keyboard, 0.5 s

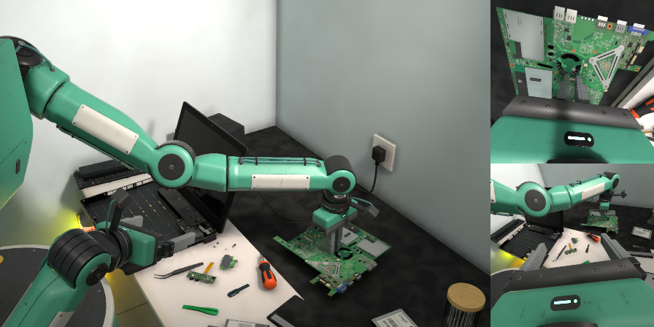R -166 620 796, 46 38 80, 87 -4 -49, 110. L 198 864 1035, 0 100 0, -76 0 -65, 11. Camera 881, -1 52 86, 100 2 0

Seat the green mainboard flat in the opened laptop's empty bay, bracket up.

R> a1 r49 L> a1 r49 x11
